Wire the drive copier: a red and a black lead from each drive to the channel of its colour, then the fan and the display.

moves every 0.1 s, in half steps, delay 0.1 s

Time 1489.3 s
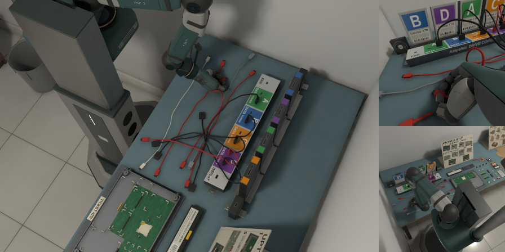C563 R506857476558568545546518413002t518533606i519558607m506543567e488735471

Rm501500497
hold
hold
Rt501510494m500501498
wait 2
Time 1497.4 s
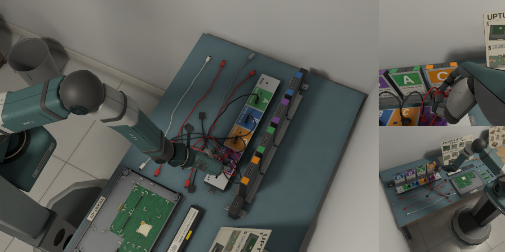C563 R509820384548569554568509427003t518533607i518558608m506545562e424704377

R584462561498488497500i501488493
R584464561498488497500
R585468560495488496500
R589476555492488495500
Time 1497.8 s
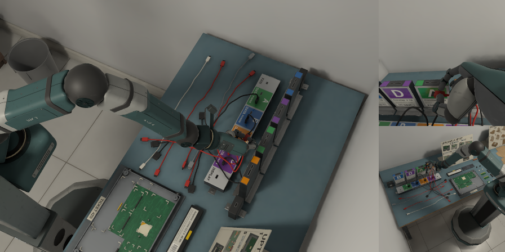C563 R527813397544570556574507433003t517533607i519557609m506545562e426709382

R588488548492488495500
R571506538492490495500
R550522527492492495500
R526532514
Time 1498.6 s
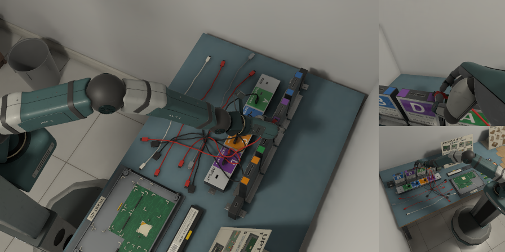C563 R546817408541572556581500441003t518533607i518558609m506545562e432726386

R499500498500500500500
Rt500505497
R500508500506504494500t500504498i501496498m500500501
R501514502509506492500t500503499m500500502
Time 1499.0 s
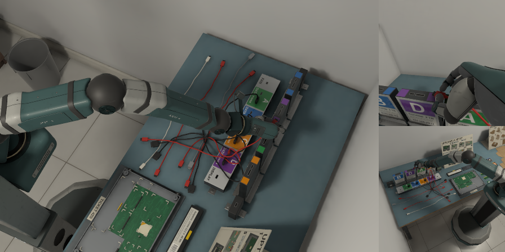C563 R546817408542571556580500441003t518533607i518558609m506545562e432727386

R501512502498498501500t500502499i500497498m500499503
R503504501484490512500m500499504
R502504499479486516500
R499508498483488513500
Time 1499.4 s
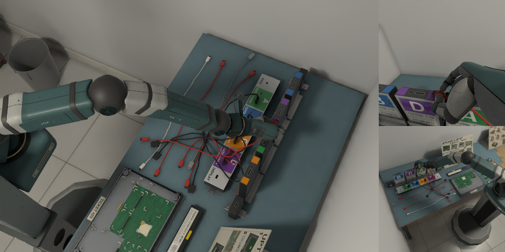C563 R546819408538575554582500443002t519533607i518558608m506544566e432728386

R499512498490492506500
R500514500m500500501
R500516500
R500516500m500500502
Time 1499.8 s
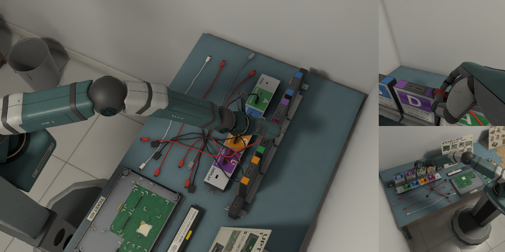C563 R546821408533580551585499447002t519533606i518558608m506544567e432729386

Ri500497499
hold
Rt498502499m500500501
hold
Rm500500501
hold
Rm500500502
Rt499505498i501494498m500500501
R500506500t499508496i501491496m500501498
R500504500t500509496i502491496m500500497
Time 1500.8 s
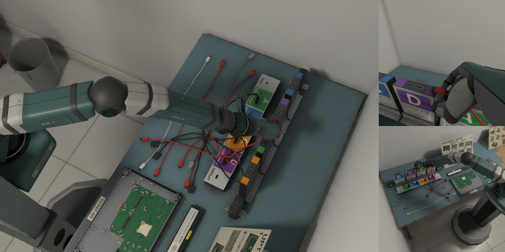C563 R546822408533580551585499447002t519533606i518557608m506543569e432730386

R498502501m500500497
Rm500500497
hold
hold
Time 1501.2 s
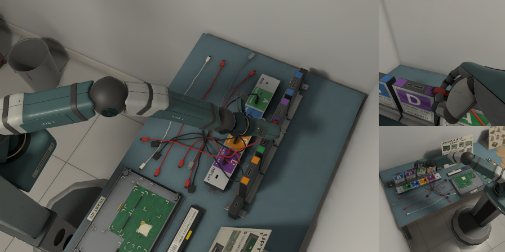C563 R546822408532580551585499447001t519534606i519557608m506544565e432730386

R498486501m500501498
R495466503
R480450506494494499500t500507497i501492496
R464448506489488498500t499505498i500495497
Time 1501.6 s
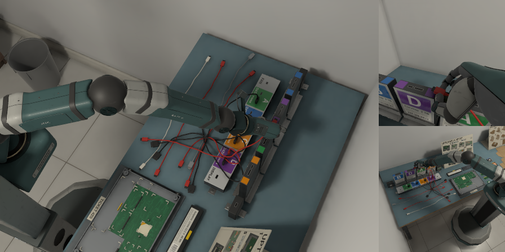C563 R545817408532580551585499447002t519534606i519557608m506545563e431723386

R452458502482484497500t499504498i500495498
R444470498475478497500t500505498i500494497
R441478497471476495500t500506497
R442482499471476495500t501507497i502492496
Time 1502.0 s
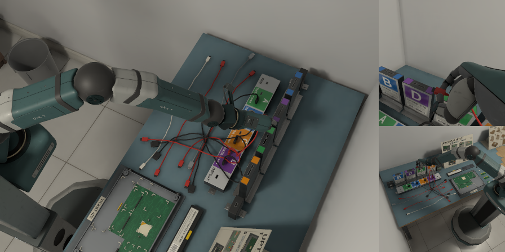C563 R534809407528586542591490460002t518534606i518558608m506545563e426709386

R450486499472476497500t501508496i502491495
R461490501472476497500t501509496
R472494504473476496500t501507497
R480496506472476494500t500505498i500494497
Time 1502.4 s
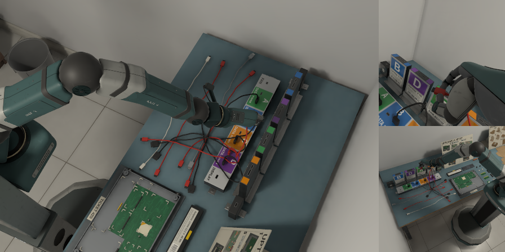C563 R524807406526593528596480480002t518534606i519557608m506545563e422701387

R488498508472476494500t500504498i500495497
R496500509471476495500
R504500510472476497500
R505500508473476496500
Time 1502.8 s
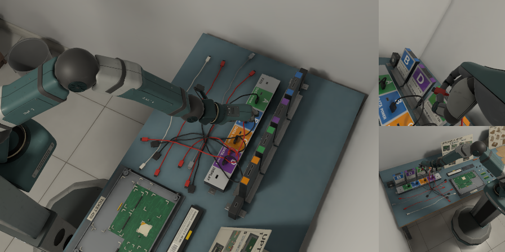C563 R522807407526596512596474502002t518534606i518558608m506545563e421700388

R505500508472476494500
R506500510472476494500
R506500510472476494500
R505500508472476494500
